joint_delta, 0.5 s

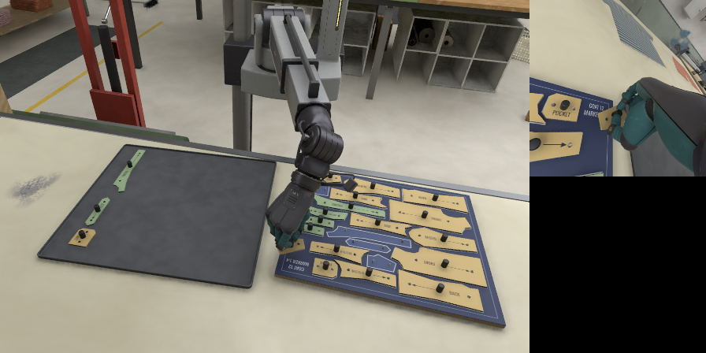R joints -13 86 171 -28 -61 52, 784 108 56, -1 0 -100, 86 -50 -1, 0, tips 18 36 104, 19 58 104, 6 32 73, -8 29 66, -17 31 59. Torso joints 599. Base. Camera 1341 106 685, -78 -8 -62, -14 99 4

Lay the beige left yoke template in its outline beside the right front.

R375504566425320782501t500502498i501495498m500500500r500500498l501500502 B500500500
